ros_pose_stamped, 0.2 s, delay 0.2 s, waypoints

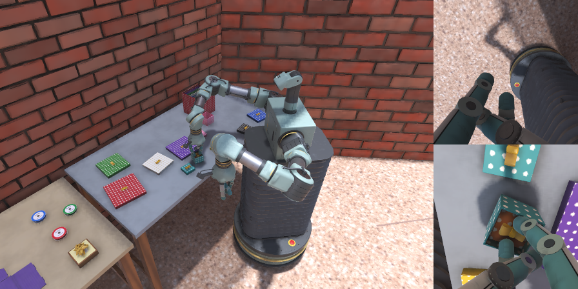R 498 -28 890, 0 0 -100, 32 -95 0, 31, tips 0 34 130, 16 9 154, -16 10 155. L 402 422 1085, 0 0 -100, 69 -72 0, 32, tips 0 -34 130, 16 -14 157, -15 -7 155. Base. Camera 487 1148 1936, -6 -76 -64, -100 9 -1
right_pose: {position: {x: 0.4979, y: -0.0279, z: 0.8897}, orientation: {x: -0.987, y: -0.160, z: 0.002, w: 0.000}}
right_gripper: {position: 0.0313}
right_thumb: {thumb_x: 0.0000, thumb_y: 0.0337, thumb_z: 0.1296}
right_index: {index_x: 0.0161, index_y: 0.0088, index_z: 0.1544}
right_middle: {middle_x: -0.0161, middle_y: 0.0100, middle_z: 0.1545}
left_pose: {position: {x: 0.4025, y: 0.4225, z: 1.0847}, orientation: {x: -0.927, y: -0.375, z: 0.001, w: 0.000}}
left_gripper: {position: 0.0319}
left_thumb: {thumb_x: 0.0000, thumb_y: -0.0336, thumb_z: 0.1300}
left_index: {index_x: 0.0164, index_y: -0.0144, index_z: 0.1566}
left_middle: {middle_x: -0.0147, middle_y: -0.0074, middle_z: 0.1554}
base: {forward: 0.0000, left: 0.0000, turn_left: 0.000}

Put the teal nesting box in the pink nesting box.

right_pose: {position: {x: 0.4884, y: -0.0732, z: 0.9084}, orientation: {x: -0.987, y: -0.158, z: 0.001, w: -0.004}}
right_gripper: {position: 0.0500}
right_thumb: {thumb_x: 0.0000, thumb_y: 0.0332, thumb_z: 0.1296}
right_index: {index_x: 0.0312, index_y: 0.0096, index_z: 0.1566}
right_middle: {middle_x: -0.0312, middle_y: 0.0119, middle_z: 0.1568}
left_pose: {position: {x: 0.4024, y: 0.4226, z: 1.0847}, orientation: {x: -0.926, y: -0.377, z: 0.001, w: 0.000}}
left_gripper: {position: 0.0324}
left_thumb: {thumb_x: 0.0000, thumb_y: -0.0325, thumb_z: 0.1311}
left_index: {index_x: 0.0165, index_y: -0.0144, index_z: 0.1568}
left_middle: {middle_x: -0.0150, middle_y: -0.0078, middle_z: 0.1553}
base: {forward: 0.0003, left: 0.0002, turn_left: 0.000}
